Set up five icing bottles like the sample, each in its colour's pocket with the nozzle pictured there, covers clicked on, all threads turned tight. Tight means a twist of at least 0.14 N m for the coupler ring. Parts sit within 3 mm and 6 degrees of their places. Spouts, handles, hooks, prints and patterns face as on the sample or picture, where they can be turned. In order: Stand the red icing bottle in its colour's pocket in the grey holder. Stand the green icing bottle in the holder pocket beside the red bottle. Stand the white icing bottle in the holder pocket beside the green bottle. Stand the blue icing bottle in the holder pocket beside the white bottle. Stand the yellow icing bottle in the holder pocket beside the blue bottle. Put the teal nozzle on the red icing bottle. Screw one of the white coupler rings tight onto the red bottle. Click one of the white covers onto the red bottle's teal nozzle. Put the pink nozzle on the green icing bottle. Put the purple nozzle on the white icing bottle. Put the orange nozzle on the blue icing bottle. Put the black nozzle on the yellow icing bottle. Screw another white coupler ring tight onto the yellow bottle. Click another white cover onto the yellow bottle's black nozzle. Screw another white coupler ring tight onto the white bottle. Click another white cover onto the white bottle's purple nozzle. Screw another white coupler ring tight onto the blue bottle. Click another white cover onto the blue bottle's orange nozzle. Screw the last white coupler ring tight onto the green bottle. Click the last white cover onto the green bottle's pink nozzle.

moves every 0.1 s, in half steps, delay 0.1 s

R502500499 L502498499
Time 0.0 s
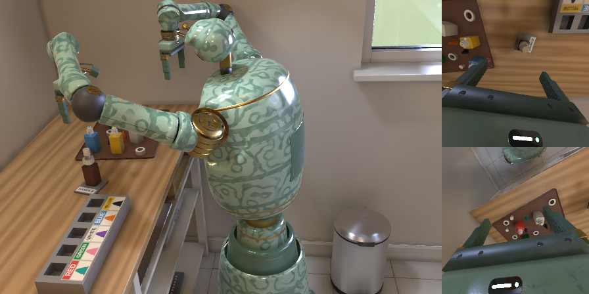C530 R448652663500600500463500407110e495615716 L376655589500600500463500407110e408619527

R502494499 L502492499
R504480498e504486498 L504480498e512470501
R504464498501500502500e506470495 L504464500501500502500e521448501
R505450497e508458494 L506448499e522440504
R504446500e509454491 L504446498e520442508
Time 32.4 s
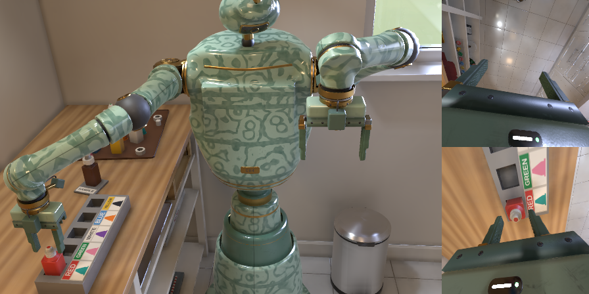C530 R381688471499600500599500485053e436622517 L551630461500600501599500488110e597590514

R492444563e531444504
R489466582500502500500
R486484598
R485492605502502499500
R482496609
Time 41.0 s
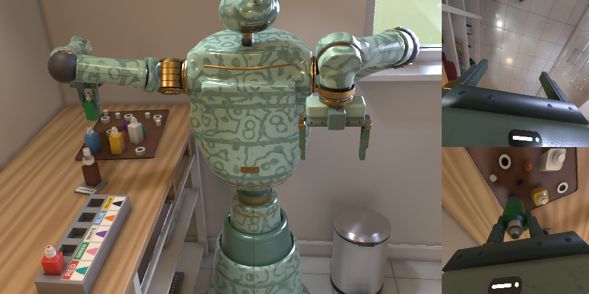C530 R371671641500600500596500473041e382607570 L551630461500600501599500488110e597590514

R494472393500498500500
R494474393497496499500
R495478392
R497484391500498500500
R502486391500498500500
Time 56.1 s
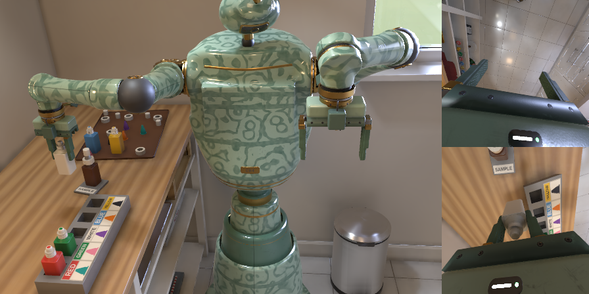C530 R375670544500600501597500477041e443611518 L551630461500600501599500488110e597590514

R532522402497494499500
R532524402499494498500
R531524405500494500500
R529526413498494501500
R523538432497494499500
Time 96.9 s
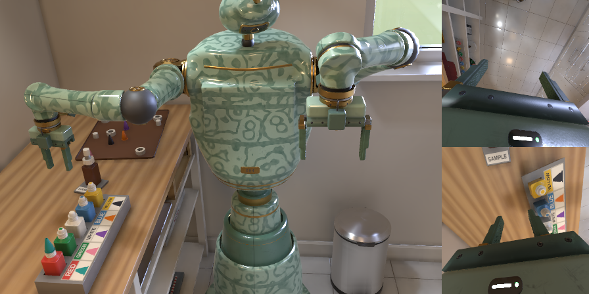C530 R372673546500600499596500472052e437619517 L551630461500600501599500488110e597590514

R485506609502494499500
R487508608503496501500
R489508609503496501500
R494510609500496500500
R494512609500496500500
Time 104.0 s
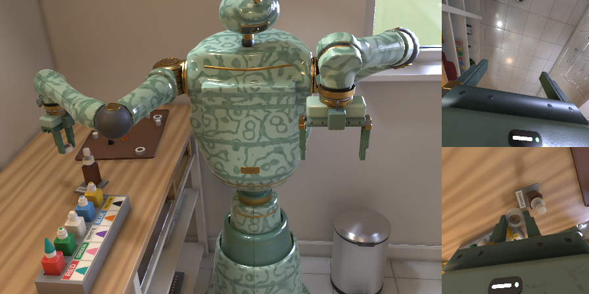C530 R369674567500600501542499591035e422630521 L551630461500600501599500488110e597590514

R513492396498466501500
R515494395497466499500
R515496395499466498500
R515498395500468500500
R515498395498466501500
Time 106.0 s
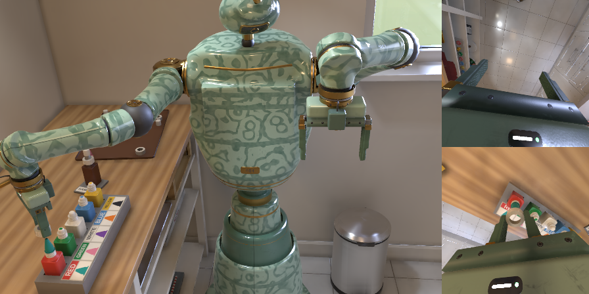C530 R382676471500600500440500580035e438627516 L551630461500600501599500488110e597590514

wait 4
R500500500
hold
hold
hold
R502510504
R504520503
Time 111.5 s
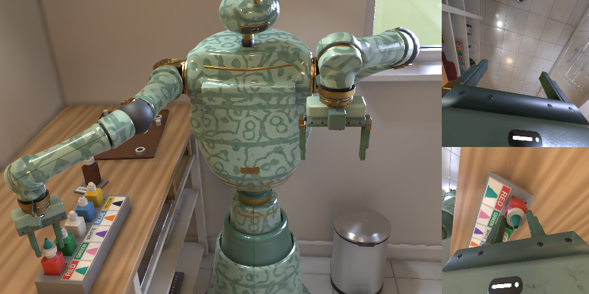C530 R382691471500600499421500438045e438625517 L551630461500600501599500488110e597590514

R500500500501390502500
R498498501498390501500
R500500500498390501500e497502499
R500500500500392500500
R500498500500390500500
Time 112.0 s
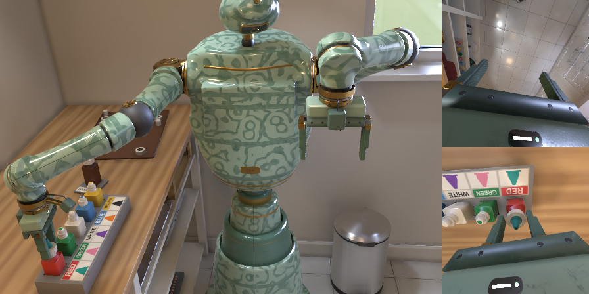C530 R382691471500600499514500401045e438627516 L551630461500600501599500488110e597590514

R501500502499390503500
R503500501499390503500
R503498501500392500500
R501498502500392500500e498500501
R501500502498390501500
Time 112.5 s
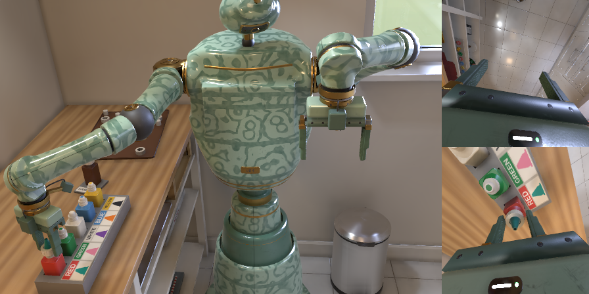C530 R382691471500600500596500471045e438629517 L551630461500600501599500488110e597590514

R501500502498390501500
R501500502499390503500
R500498500499392503500
R501500502501390502500
R501500502500390500500
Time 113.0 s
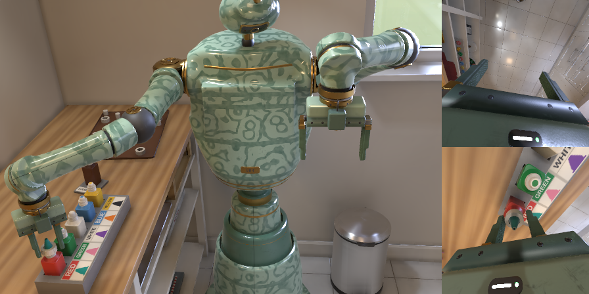C530 R382691471500600500580500560045e439631516 L551630461500600501599500488110e597590514

R501500502498392501500
R499500503498392501500e502504499
R499498503498390501500
R500498500498394501500
R500498500499412503500
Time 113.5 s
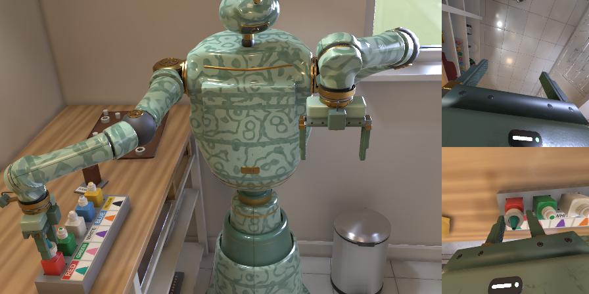C530 R382691471500600500480500598045e439634516 L551630461500600501599500488110e597590514

R501500502501436502500
R501500502500466500500
hold
R498498501500498500500
R501498502500500500485
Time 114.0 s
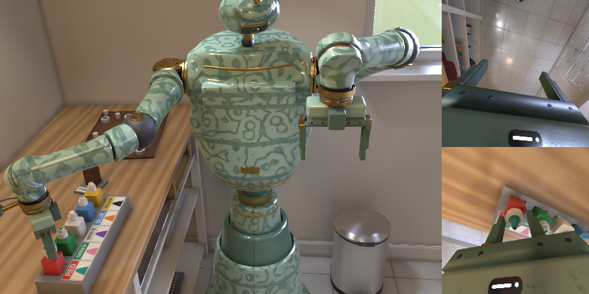C530 R382691471500600500452500588045e439635517 L551630461500600501599500488110e597590514

hold
hold
hold
R500500500500508500500
R500500500500546500500
R500498500499586498500
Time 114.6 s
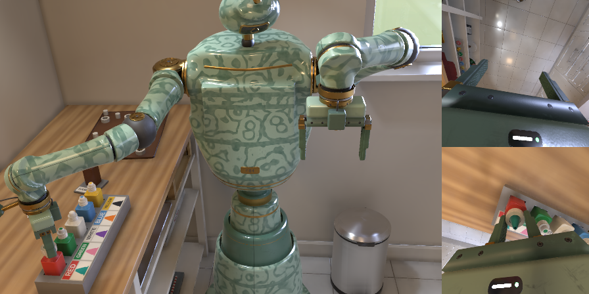C530 R382691471499600500454500589035e439635517 L551630461500600501599500488110e597590514

R500498500499606498500
R501498502499608498500
R501498502499608498500
R501500502502610499500e496484500
R499500503502610499500
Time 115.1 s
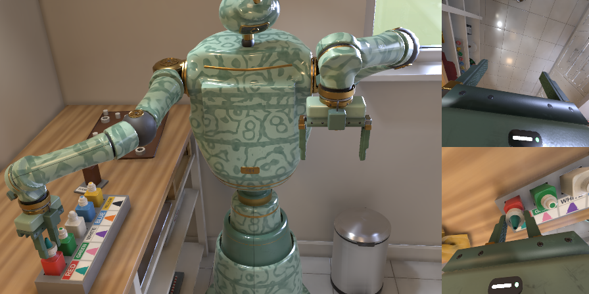C530 R382691470499600499553501585035e439632516 L551630461500600501599500488110e597590514

R499498503501610497500
R500498504501610497500
R502498504501610497500
R502498504501610497500
R502498504503608496500
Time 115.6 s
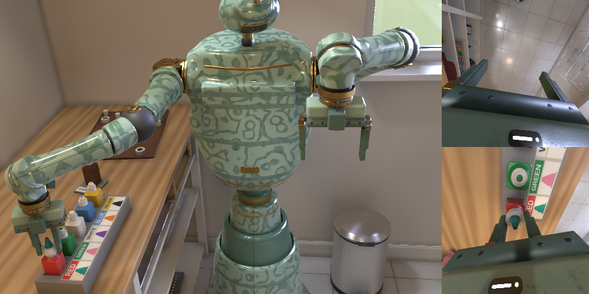C530 R382691470499600499600501507035e439630516 L551630461500600501599500488110e597590514

R501498502503608496500
R501498502501608497500
R503498501499610498500
R503498501499610498500e500484500
R503498501501610497500
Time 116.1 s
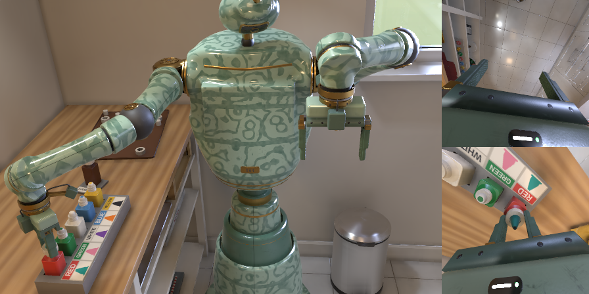C530 R381691471499600500558500418035e438629516 L551630461500600501599500488110e597590514

R501498502501610497500
R501498502499610498500
R501498502499610498500
R501498502501610497500
R501498502501610497500
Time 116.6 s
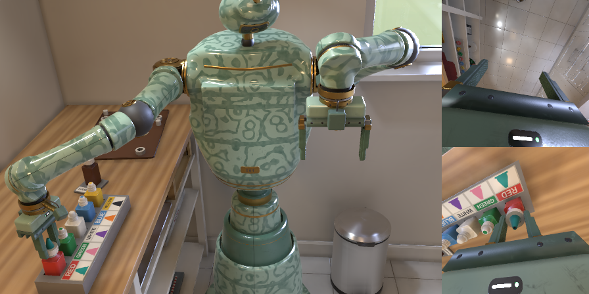C530 R382691471499600500459499409035e438626517 L551630461500600501599500488110e597590514

R501498502501608497500
R501498502502600499510
R501498502502562499509
R501498502500524500500
R501498502
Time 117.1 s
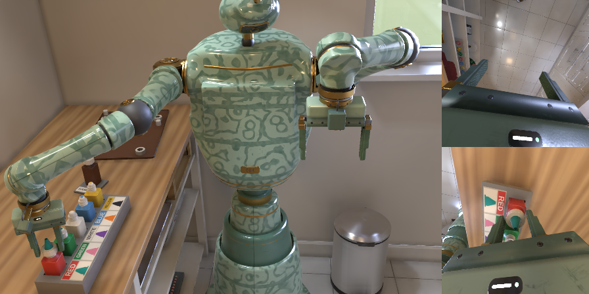C530 R382691471500600500403500474045e437626517 L551630461500600501599500488110e597590514

hold
hold
R501500502500464500500
R501500502500426500500e498498501
R500500500500406500500
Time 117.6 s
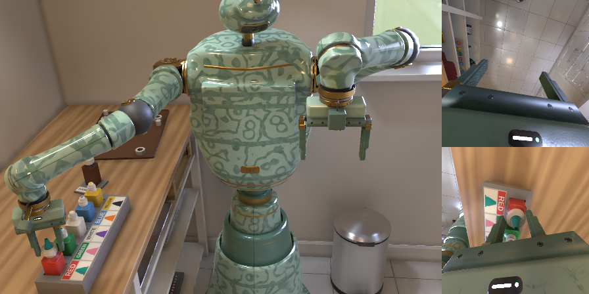C530 R382691471500600500409500459044e437626517 L551630461500600501599500488110e597590514

R498498501498396501500
R501498502498390501500
R503500501499390503500
R501500502499390503500
R499500503500390500500e496500500
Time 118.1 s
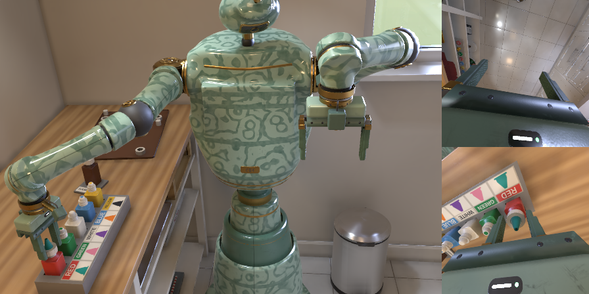C530 R382691471500600499475499403044e438627517 L551630461500600501599500488110e597590514

R498498501500390500500
R500498500499392503500
R501498502499392503500
R501498502500390500500
R501500502500390500500
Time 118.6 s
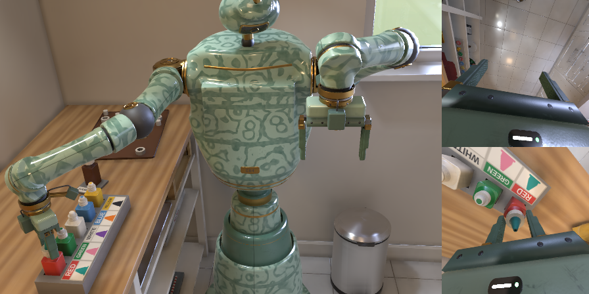C530 R382691471500600500570500429044e438628516 L551630461500600501599500488110e597590514

R499502503499390503500
R500500500499390503500
R501498502500390500500e499502503
R501498502500390500500
R498498501498390501500
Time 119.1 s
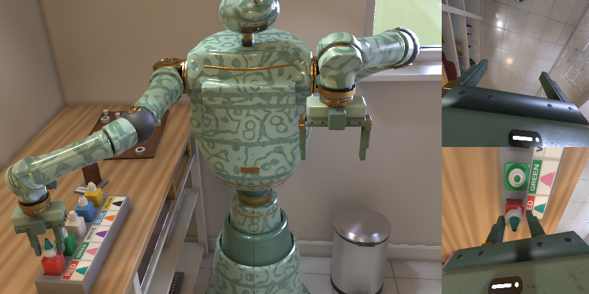C530 R382691471500600500597500525044e438631516 L551630461500600501599500488110e597590514

R501500502499390503500
R501500502499390503500
R501500502498392501500
R499500503500390500500
R498498501498390501500e498504501
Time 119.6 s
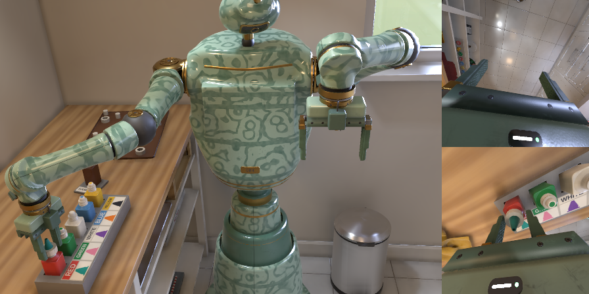C530 R382691471500600500528500596044e439634516 L551630461500600501599500488110e597590514

R500500500498394501500
R503498501499412503500
R501500502501436502500
R500498500500464500500
hold
